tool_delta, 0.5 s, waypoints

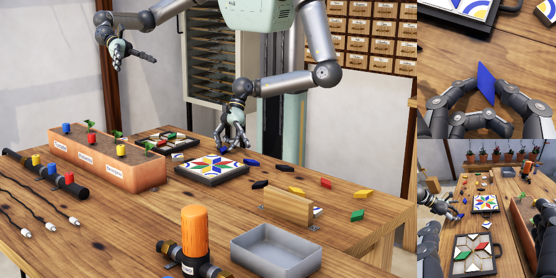R -274 329 1883, 60 31 -73, -76 -7 -65, 126, tips 0 -75 145, 23 74 147, 0 74 147, -23 74 147. L 45 623 1761, -31 81 -50, -84 1 54, 22, tips 0 20 145, 23 -103 128, 0 -20 148, -23 22 98. Base. Camera 646, -1 32 95, 100 2 0

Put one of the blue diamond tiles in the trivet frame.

R500500500500500500500 L530533471485500521485t500491497i500500500m500512496r500500500 B500500500
